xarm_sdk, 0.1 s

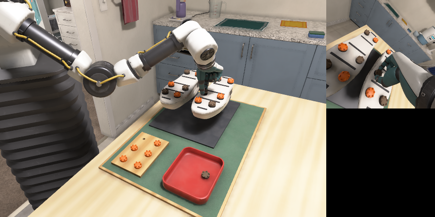R 593 -257 1018, 0 -1 -100, 67 74 -1, 9, tips 16 30 124, 15 64 125, 6 45 62, -10 42 56, -22 41 51. Base. Camera 258 -942 1445, 21 80 -56, 96 -27 -4
arm.set_servo_cartesian([592.8, -256.8, 1017.6, -179.4, 0.3, 137.6])
arm.set_gripper_position(81)
arm.move_thumb(15.9, 30.4, 124.1)
arm.move_index(15.0, 64.1, 125.3)
arm.move_middle(6.4, 44.9, 62.5)
arm.move_ring(-10.3, 41.8, 56.5)
arm.move_little(-21.6, 41.0, 51.0)
base.move(0.0, 0.0, 0.0)

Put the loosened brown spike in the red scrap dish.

arm.set_servo_cartesian([593.2, -256.9, 1017.9, -180.1, 0.0, 161.2])
arm.set_gripper_position(0)
arm.move_thumb(15.7, 43.3, 120.4)
arm.move_index(17.0, 51.1, 121.4)
arm.move_middle(6.4, 44.4, 62.8)
arm.move_ring(-10.2, 43.7, 55.6)
arm.move_little(-21.4, 41.5, 51.0)
base.move(0.1, 0.1, 0.0)
